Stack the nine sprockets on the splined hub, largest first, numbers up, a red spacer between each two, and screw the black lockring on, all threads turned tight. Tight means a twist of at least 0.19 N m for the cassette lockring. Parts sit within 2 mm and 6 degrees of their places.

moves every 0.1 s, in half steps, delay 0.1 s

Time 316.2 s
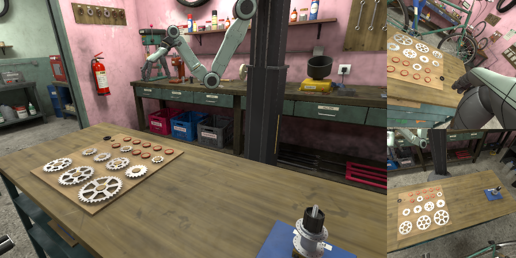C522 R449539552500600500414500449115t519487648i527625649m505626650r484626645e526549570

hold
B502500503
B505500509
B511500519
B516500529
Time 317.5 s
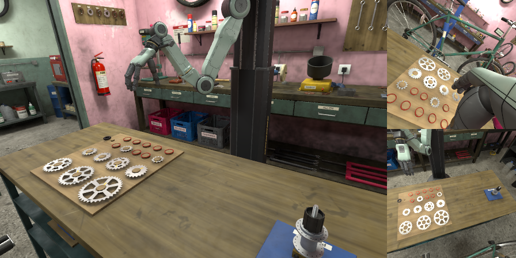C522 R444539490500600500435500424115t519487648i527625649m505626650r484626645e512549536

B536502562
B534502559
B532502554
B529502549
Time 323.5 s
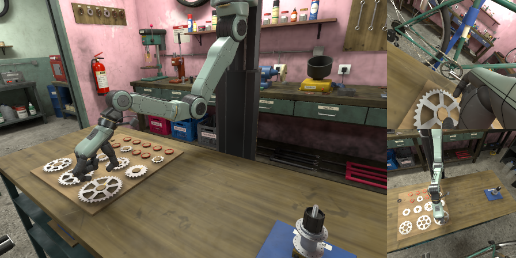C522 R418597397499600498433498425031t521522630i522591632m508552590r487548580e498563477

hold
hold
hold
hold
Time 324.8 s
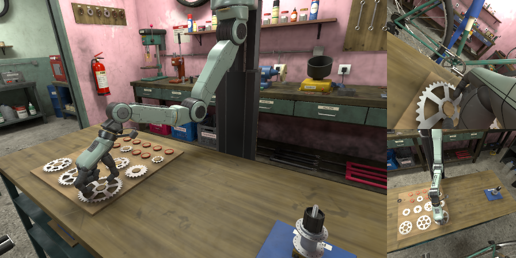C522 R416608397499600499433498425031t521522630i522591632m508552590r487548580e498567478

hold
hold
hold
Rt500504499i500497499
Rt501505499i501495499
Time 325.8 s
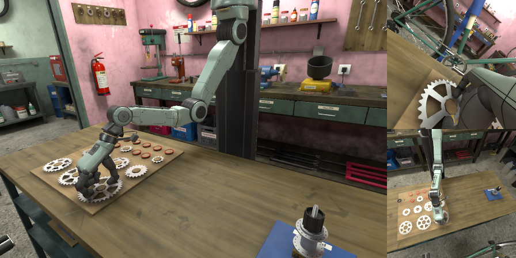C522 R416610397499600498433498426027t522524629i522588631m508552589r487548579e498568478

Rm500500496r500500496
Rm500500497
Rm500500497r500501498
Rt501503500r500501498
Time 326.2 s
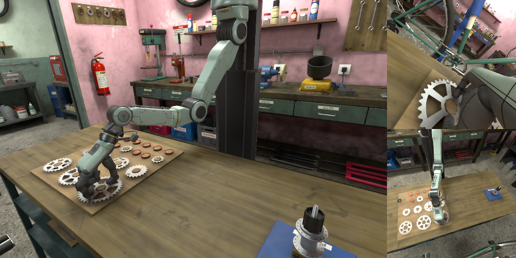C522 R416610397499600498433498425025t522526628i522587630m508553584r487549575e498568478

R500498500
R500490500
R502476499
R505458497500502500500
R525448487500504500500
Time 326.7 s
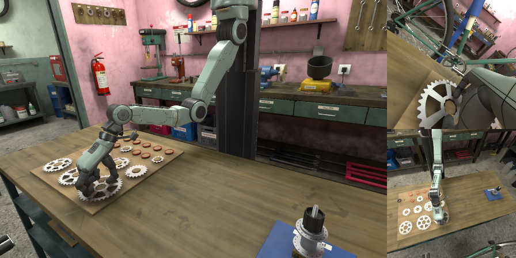C522 R416608397499600498433498426025t522526629i522587630m508552583r487549573e498567478

R557448473500506500500
R584458459502508499500
R600468451502510499500
R607474448502510499500
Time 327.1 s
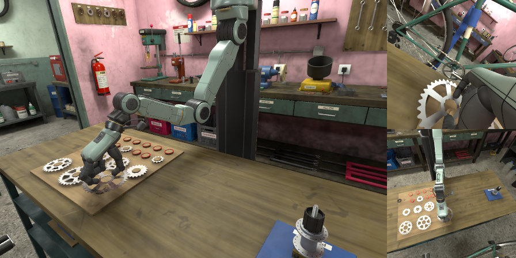C522 R427597392499600498430498429025t522526629i522587630m508552583r487549573e503569475

R607476448500510500500
R607476448500510500500
R607476448502510499500
R607474448502510499500
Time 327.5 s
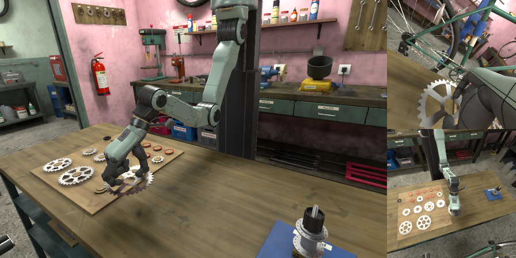C522 R451591380498600498424498435025t522526629i522587630m508552583r487549573e514571470

R606474449500510500500
R606476449500508500500
R606476449502508499500
R606474449502510499500
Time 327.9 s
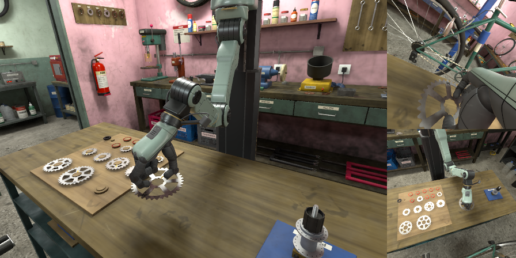C522 R475586369498600499420497441025t522526629i522587630m508552583r487549573e525569462

R606474449499510498500
R606476449499510498500
R606476449502510499500
R606474449502508499500
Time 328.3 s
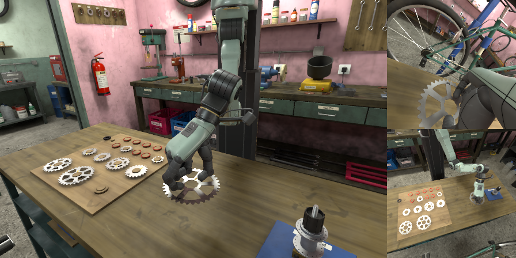C522 R498580357498600499415498447025t522526629i522587630m508552583r487549573e535564453

R606474449500508500500
R606474449499510498500
R606474449499510498500
R606474449500510500500
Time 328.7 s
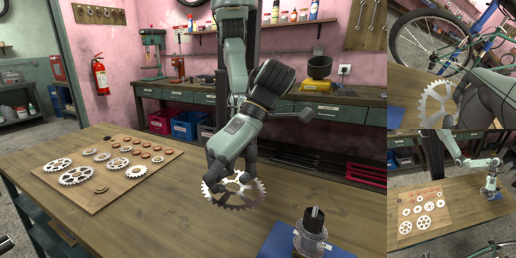C522 R522575346499600499411498454025t522526629i522587630m508552583r487549573e547555442

R606476449500510500500
R599480454499508498500
R586486460499506498500
R571494466499506498500
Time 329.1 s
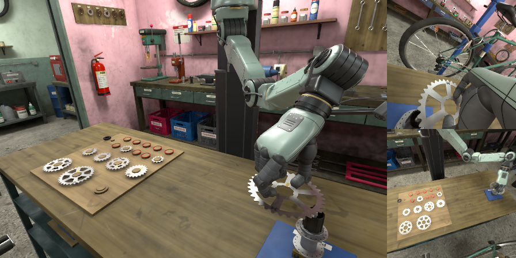C522 R545570335498600500408499461025t522526629i522587630m508552583r487549573e560539432

R546510478
R524522489
R507516495
hold
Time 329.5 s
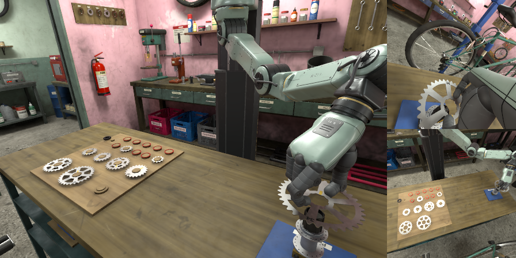C522 R556572330499600500407499464025t522526629i522587630m508552583r487549573e566529428

hold
hold
R498504501
R497512502499500496500
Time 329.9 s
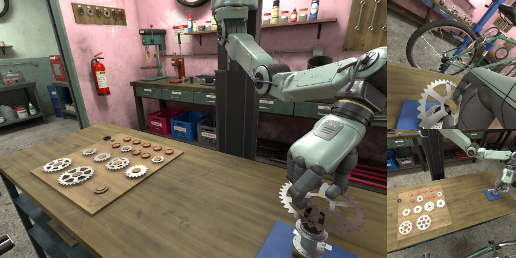C522 R557573329499600499407499464025t522526629i522587630m508552583r487549573e566529428

R493522505500500490500
R492526503502500489500t499504499i501496499
R494522502502500489500
R498514501502500492500
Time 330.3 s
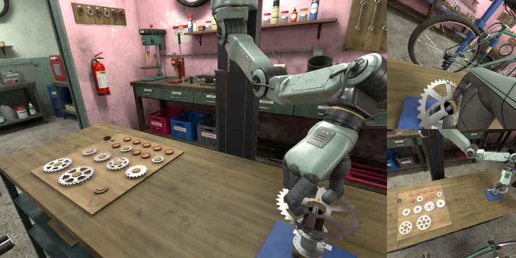C522 R556577330505600500407504464025t522526629i522587630m508552583r487549573e564532428

R501508502
hold
R503502501
R504502502
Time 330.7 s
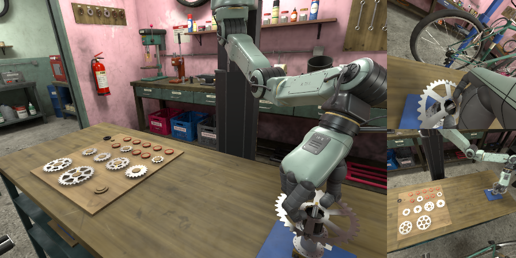C522 R556579330508600501407508464025t521526629i523587630m508552583r487549573e563532429

R504502502498500504500
R504502502497500509500
R504502502495498511500
R501504502497498509500
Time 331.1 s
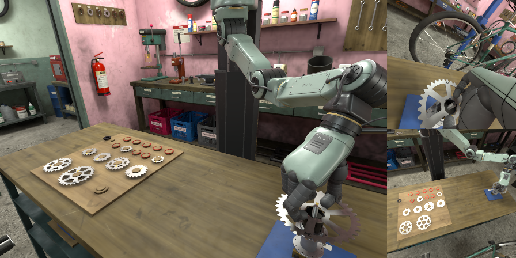C522 R556579330505600499407504464024t521526629i523587630m508552583r487549573e564533429

R499504503499502506500
R498506501
hold
hold
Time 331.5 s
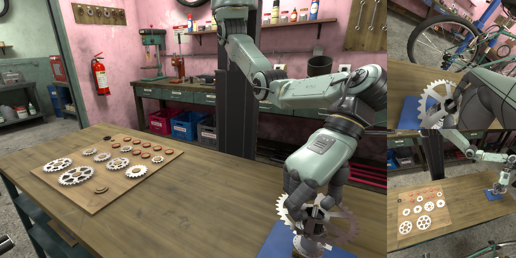C522 R556580330501600498407500464024t522526629i523587630m508552583r487549573e565534430

hold
hold
R498502501
R498506501
R498512501
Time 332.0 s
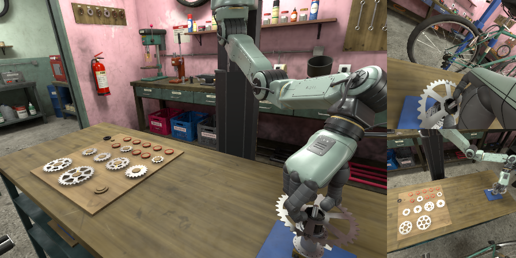C522 R556581330501600498407500464024t522526629i523587630m508552583r487549573e565534430

R500516500
R500514500
R498508501
R498504501
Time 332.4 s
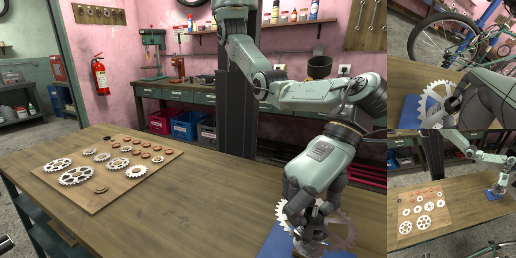C522 R556584330501600498407500464024t521526629i523587630m508552583r487549573e565535430

hold
hold
hold
Rt500502500i500498500
Rt500501500i500501500
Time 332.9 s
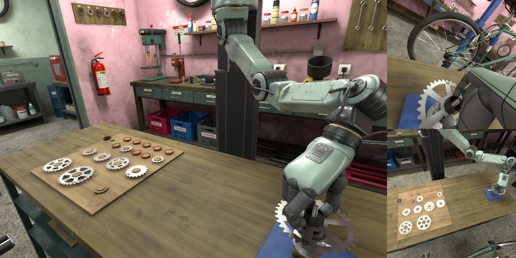C522 R556585330501600498407500464025t522526629i523587630m508552583r487549573e565535430

Rt500499500
hold
Rt500498500i500502500
hold
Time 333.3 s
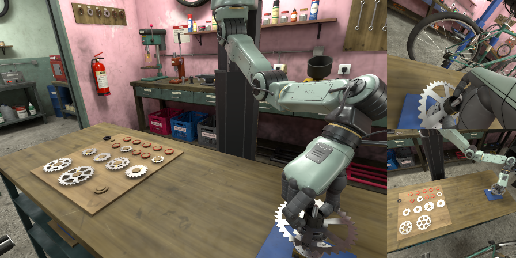C522 R556585330501600498407500464026t522525629i523588630m508552583r487549573e565535430

Rt499497500i499502501
Rt499497500
Rt499497500i500501501
hold
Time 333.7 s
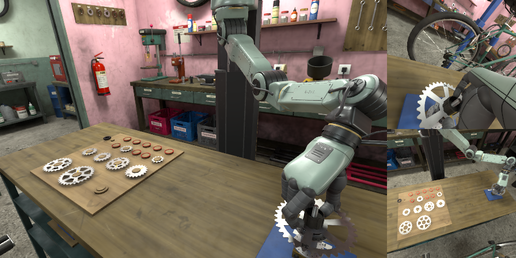C522 R556584330501600498407500464030t521522630i522590631m508552583r487549573e565535430

R500494500t500500501m500500503r500499503
R500480500i499500500m500500505r500499504
R498458501m500500505r500499505
R498438504500498500500m500500503
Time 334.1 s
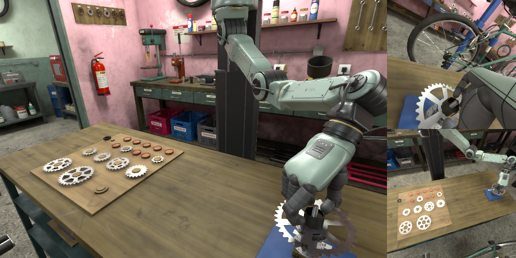C522 R556581330501600498407500464031t521521631i522590631m508552587r487548576e565535430

R486442515501494502500m500500502r500500502
R468468532501492502500
R456490545500492500500r500500501
R449498552500492500500
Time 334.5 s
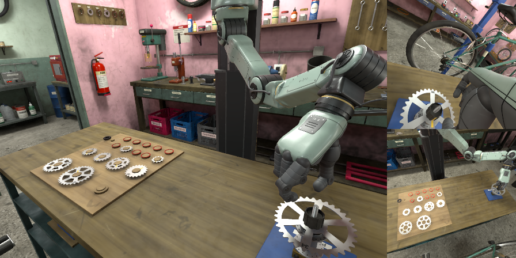C522 R551571335500600497409499460031t521521631i522590631m508552589r487548579e563539432

R441506562501492502500
R434514570503490501500
R427518574503490501500
R422520581501488502500
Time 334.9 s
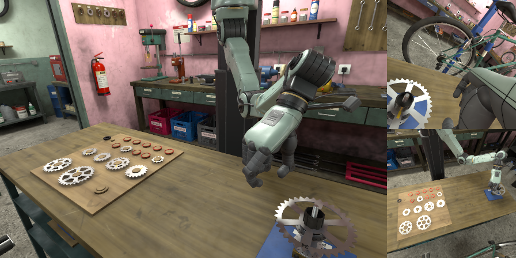C522 R540572347500600497411499454031t521521631i522590631m508552589r487548580e556554442

R418520586501488502500
R418520586502488499500
R417520584503488501500
R417520584503488501500
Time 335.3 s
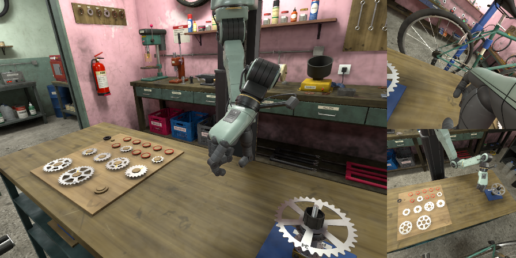C522 R520577368500600497417499445031t521521631i522590631m508552589r487548580e546569457

R420518584501488502500
R420518584501488502500
R418518586501488502500
R417518584503488501500
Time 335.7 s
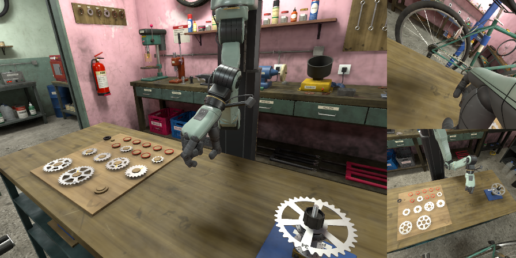C522 R504580384500600498422498438031t521521631i522590631m508552589r487548580e538578473

R419520583503488501500
R419520583500488500500
R420518584500488500500
R420516584501490502500
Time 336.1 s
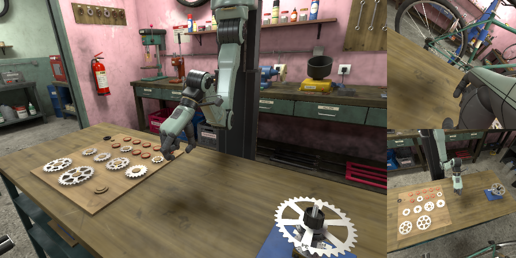C522 R484585405500600498429499429031t521522631i522590631m508552589r487548580e532584488

R420518584501490502500
R420520584501488502500
R420518584501488502500
R417518584501488502500
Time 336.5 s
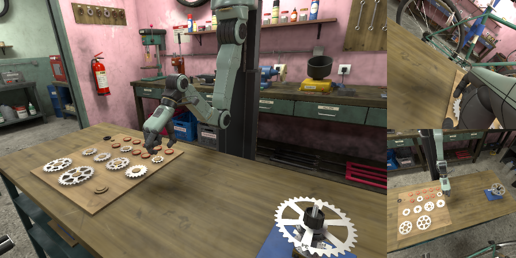C522 R468589422500600498435498424031t521522631i522590631m508552589r487548580e528586499

R419518583501488502500
R420518584501488502500
R420518584501488502500
R419518583500488500500
